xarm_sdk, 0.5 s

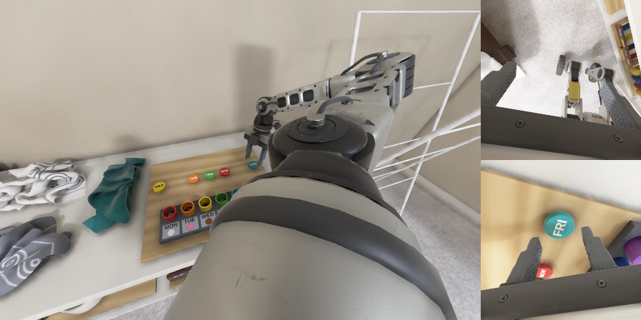R 215 -530 57, 8 25 -96, -95 32 0, 53. L 361 269 306, 0 0 -100, 0 -100 0, 110. Base. Head -66 43. Camera 73 -76 492, 30 -67 -68, -91 -41 0
right.set_servo_cartesian([215.2, -529.8, 56.8, -179.9, 15.2, -108.5])
right.set_gripper_position(409)
left.set_servo_cartesian([361.5, 269.3, 305.6, 180.0, -0.1, 0.1])
left.set_gripper_position(850)
base.move(0.0, 0.0, 0.0)
head.move(-66.1, 43.0)

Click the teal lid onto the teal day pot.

right.set_servo_cartesian([215.4, -529.7, 32.5, -179.9, 15.2, -108.5])
left.set_servo_cartesian([361.6, 269.2, 305.3, 180.0, 0.0, 0.1])
base.move(-0.1, 0.0, 0.0)
head.move(-65.9, 43.0)
